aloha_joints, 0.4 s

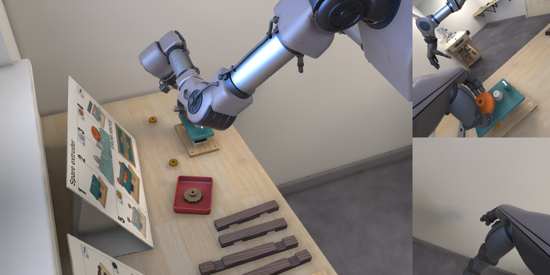R joints 30 -15 62 161 56 -171, 636 -9 973, 0 0 -100, 100 0 0, 96, tips 15 -12 123, 26 105 124, 5 106 125, -16 106 122, -40 102 103. L joints 15 31 78 67 -96 -90, 438 389 948, 0 -1 -100, -4 100 -1, 46, tips 15 -14 124, 23 -75 125, 5 -76 125, -12 -43 56, -28 -39 51. Torso joints 719. Base. Camera -570 559 1720, 75 -15 -65, -20 -98 0
[0.257, 0.537, 1.361, 1.178, -1.672, -1.576, 0.48, 0.015, -0.014, 0.124, 0.023, -0.075, 0.125, 0.005, -0.076, 0.125, -0.012, -0.043, 0.056, -0.028, -0.039, 0.051, 0.524, -0.268, 1.074, 2.817, 0.973, -2.988, 1.00, 0.015, -0.012, 0.123, 0.026, 0.105, 0.124, 0.005, 0.106, 0.125, -0.016, 0.106, 0.122, -0.040, 0.102, 0.103, 0.719, 0.000, 0.000, 0.000]

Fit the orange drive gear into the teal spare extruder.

[0.243, 0.531, 1.354, 1.173, -1.631, -1.556, 0.33, 0.017, -0.036, 0.120, 0.022, -0.065, 0.123, 0.005, -0.066, 0.122, -0.012, -0.043, 0.056, -0.027, -0.040, 0.051, 0.523, -0.268, 1.075, 2.818, 0.974, -2.988, 1.00, 0.015, -0.012, 0.123, 0.026, 0.105, 0.124, 0.005, 0.106, 0.125, -0.016, 0.106, 0.122, -0.040, 0.102, 0.103, 0.719, 0.000, 0.000, 0.000]
